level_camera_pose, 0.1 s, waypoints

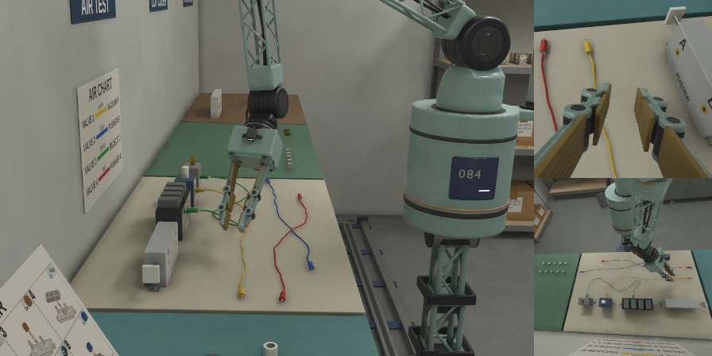R -69 524 1463, -23 74 -63, -94 -1 33, 33. Base. Camera 1484, 0 27 96, 100 -2 0
R483631616477574437406499533033 B500500500

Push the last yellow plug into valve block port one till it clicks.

R487636590495573432400499506034 B501500500
